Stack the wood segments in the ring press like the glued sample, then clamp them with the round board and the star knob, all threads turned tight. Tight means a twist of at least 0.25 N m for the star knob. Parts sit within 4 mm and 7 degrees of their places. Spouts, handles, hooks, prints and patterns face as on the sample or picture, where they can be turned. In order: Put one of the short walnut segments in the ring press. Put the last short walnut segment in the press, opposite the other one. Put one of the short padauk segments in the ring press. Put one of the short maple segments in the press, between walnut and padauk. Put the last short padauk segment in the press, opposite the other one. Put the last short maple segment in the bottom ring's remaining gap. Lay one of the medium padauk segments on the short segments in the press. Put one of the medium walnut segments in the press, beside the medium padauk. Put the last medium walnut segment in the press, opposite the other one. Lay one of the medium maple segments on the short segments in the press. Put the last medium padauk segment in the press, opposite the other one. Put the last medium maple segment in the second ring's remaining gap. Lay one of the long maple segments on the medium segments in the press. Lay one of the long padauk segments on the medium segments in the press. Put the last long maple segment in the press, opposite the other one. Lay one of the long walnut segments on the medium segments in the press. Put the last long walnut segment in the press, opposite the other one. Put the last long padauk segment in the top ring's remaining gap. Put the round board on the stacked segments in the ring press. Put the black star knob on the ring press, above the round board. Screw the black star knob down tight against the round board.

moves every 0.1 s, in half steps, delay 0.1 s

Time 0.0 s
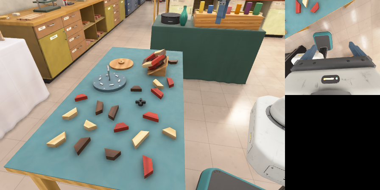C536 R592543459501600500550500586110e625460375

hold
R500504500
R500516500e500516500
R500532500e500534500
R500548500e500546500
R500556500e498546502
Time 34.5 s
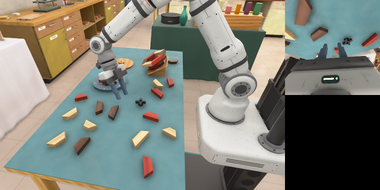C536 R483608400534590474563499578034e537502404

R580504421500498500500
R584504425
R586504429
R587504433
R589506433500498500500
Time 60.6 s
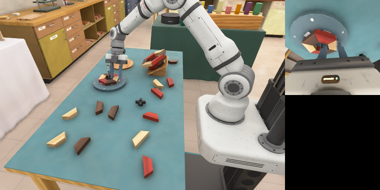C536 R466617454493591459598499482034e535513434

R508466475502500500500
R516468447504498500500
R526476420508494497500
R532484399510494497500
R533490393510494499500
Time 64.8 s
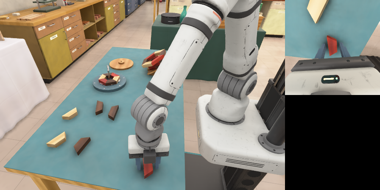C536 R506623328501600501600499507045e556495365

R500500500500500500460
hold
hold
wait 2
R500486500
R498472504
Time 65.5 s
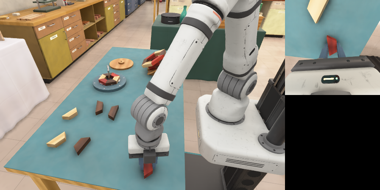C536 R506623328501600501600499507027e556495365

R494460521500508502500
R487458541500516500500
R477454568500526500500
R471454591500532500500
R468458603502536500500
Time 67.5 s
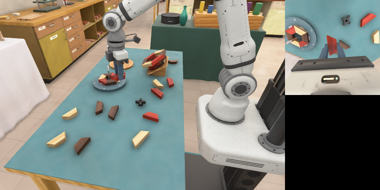C536 R476591418501600500547500412027e557490402

R465490607502538500500
R466490605502538500500
R466494605500540500500
R464500605500540500500
R464510605502538500500
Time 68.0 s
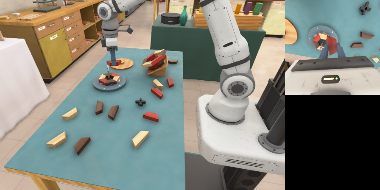C536 R467588446501600500512500401027e547497413

R468520601502536500500
R474534580502530502500
R483546558500522502500
R490560529
R497566510502504500500
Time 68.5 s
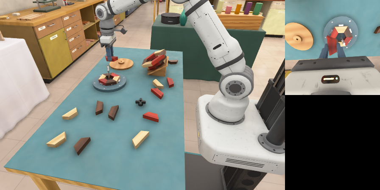C536 R459595468501600500483500401027e537507426

R500556500
R500536498
hold
R502504500
hold
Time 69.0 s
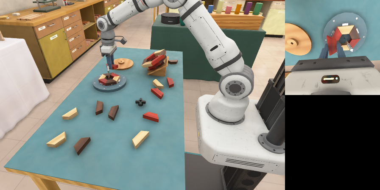C536 R459607470501600500481501402027e533511428

hold
R500510500
R500522498498498500500
R500528496
R500524496
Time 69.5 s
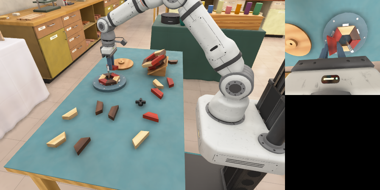C536 R459609469501600500482500402027e533512428

R500518496
R500514498
R500512498
R500508500
hold
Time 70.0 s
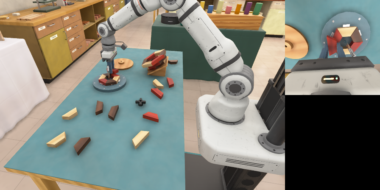C536 R459614469501600500482500402027e531513429

hold
hold
R500500500500500500510
R500500500500500500509
hold
hold
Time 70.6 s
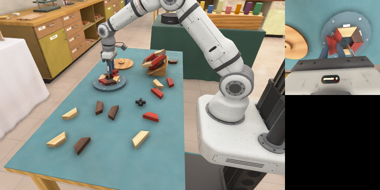C536 R459614469501600500482500402032e531513429

R500496500
R502486500
R502470502
R513448511
R526432522500498500500
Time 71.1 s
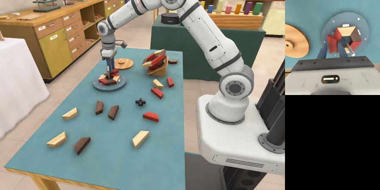C536 R459610469501600500482500402036e532512428

R545428540500496500500
R559434555500494500500
R571446564500494500500
R578454566500494500500
R582460568500494498500
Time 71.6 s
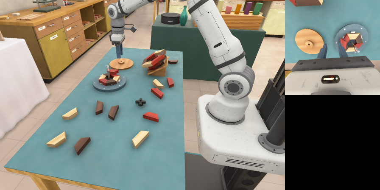C536 R473594482500600500486500401036e543505430

R582466568500492498500
R586474565500492500500
R591476561502492500500
R595480558502492500500
R597486554500492500500
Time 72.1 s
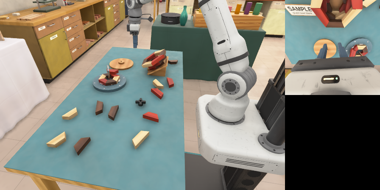C536 R495586499501600500493500400036e555500434

R598492550500494498500
R602496546500494498510
R604502540500492500500
R605510536500492500500
R605518532502492498500
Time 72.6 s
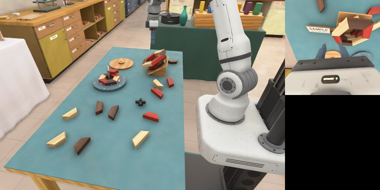C536 R521585511500600499500499400046e567496436

R603528528502492498500
R598538526500494500500
R594550522500494500500
R584568517500494498500
R567580513500496498500
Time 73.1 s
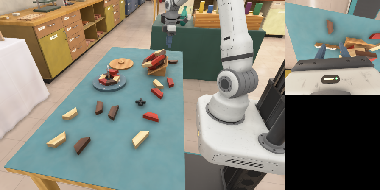C536 R547595518500600499506499400046e576495439

R545582508500498500500
R527574506500498500500
R512554503
R504534502
hold
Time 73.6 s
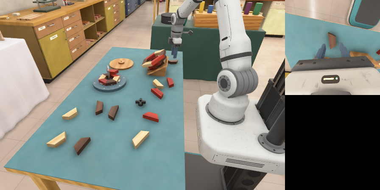C536 R556613519501600499508499400046e578499447

R500504498
hold
hold
R500512500
R500526500
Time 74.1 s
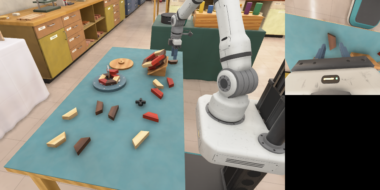C536 R556614519501600499508499400046e578500448

R500536500
R498536502
R500528500
R500518500
R500510500
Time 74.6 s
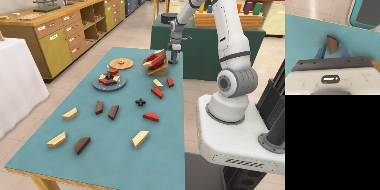C536 R556623519501600499508499400046e576503452

R500504500
hold
R500498500500500500460
R500498500500500500460
R500500500500500500460
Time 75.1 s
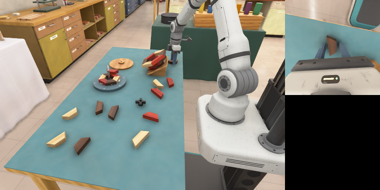C536 R556623519501600499508499400042e576503452

R500500500500500500463
hold
R500500500
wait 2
R500484500
R498466500
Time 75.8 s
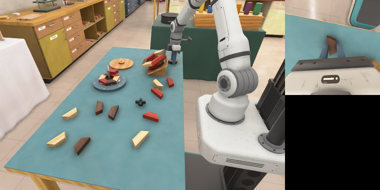C536 R556623519501600499508499400027e576503452

R490436501
R476414500500496500500
R450406502500492500500
R426416502500488500500
R406436504500484500500
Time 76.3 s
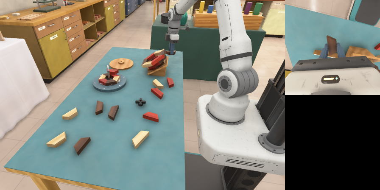C536 R549604519501600499512499401027e576498445

R396450502500482500500
R390466499500482500500
R385476495500482500500
R385486489500480502500
R386490483500480502500
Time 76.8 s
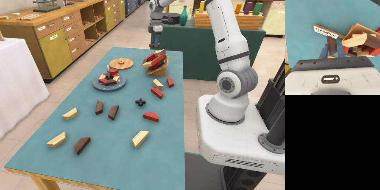C536 R521594519502600500528499404027e566501444

R386496475500478502500
R387502467500478500500
R390506459500478500500
R396508452500480502500
R401512442500480502500
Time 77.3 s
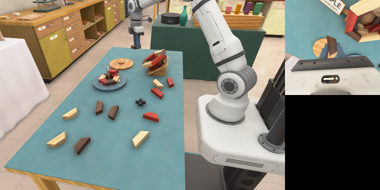C536 R492594511501600500546499411027e551508444

R404516436498478500500
R410518427498478500500
R413520423500480502500
R421520416500480502500
R425520414500480500500
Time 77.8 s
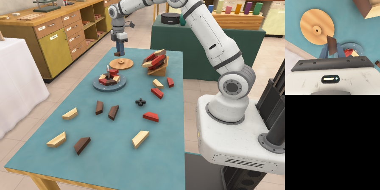C536 R468599493501600500562500421027e539512439

R429524412500482500500
R431526411500482500500
R439524419500484502500
R450520432498486502500
R468516452498490500500
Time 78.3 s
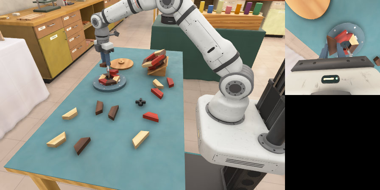C536 R451605471501600501573500432027e529516430

R480512472500494500500
R491506487
hold
hold
hold
hold
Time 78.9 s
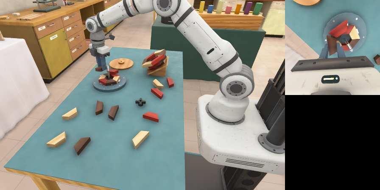C536 R447607465501600500576500435027e526518427

hold
R500512500
R500522500
R502528498
R504524498
R504518498
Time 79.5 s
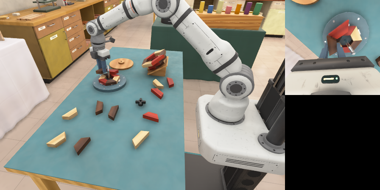C536 R447611465501600500576499435027e525519427

R502514498
R502510498
R500508500
R500504500
R500500500
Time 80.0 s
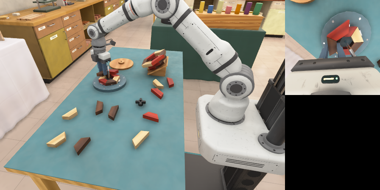C536 R447615465501600500576499435027e524519427

hold
hold
R500500500500500500510
R500500500500500500509
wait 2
R500492500
